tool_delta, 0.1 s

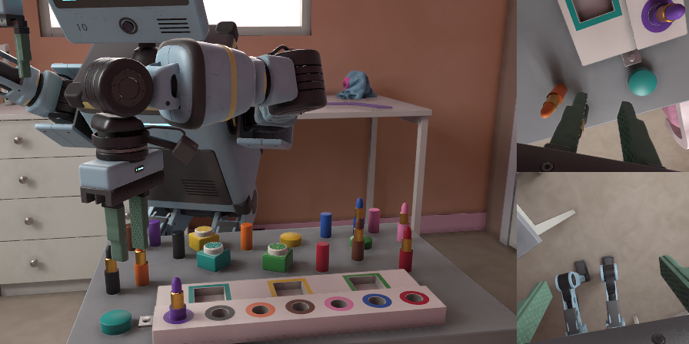R -463 44 904, 0 100 0, -98 0 22, 110. L -171 258 624, 0 100 0, -40 0 -92, 32. Base. Camera 346, 0 25 97, 100 1 0

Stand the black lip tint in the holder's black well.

R500500500 L460483496500500483500 B500500500
